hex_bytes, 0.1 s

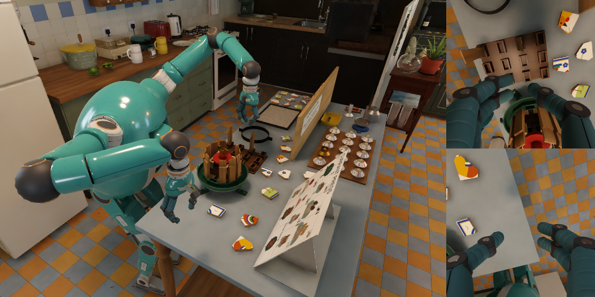R -113 618 571, 1 100 0, -71 0 -71, 45, tips 0 -32 145, 12 31 147, -12 31 147. L 116 595 1088, 0 100 1, 70 1 -71, 19, tips 0 18 145, 12 -17 146, -12 -17 146. Base. Camera 803, 1 57 82, 100 -1 0

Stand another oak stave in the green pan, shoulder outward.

800800800800800800A478008008008008008008008008008C88108C47F77F4714DA1800800800800800800800800800800800800
